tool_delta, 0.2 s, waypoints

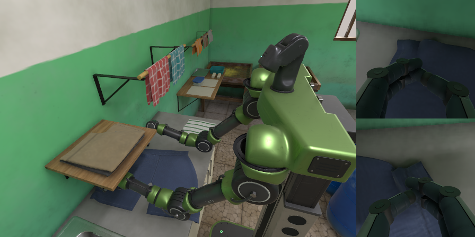R -318 877 944, -40 86 33, 41 -15 90, 0, tips 0 7 139, 12 -6 142, -12 -4 144. L -469 877 637, -64 77 -1, 18 16 97, 0, tips 0 0 139, 12 1 143, -12 -3 145. Base. Camera 1838, -3 56 83, 100 5 0

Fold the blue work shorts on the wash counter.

R498502495500501500500t500486506i500511505m500509505 L499499494500501500500t500510504i500492504m500494502 B456488501
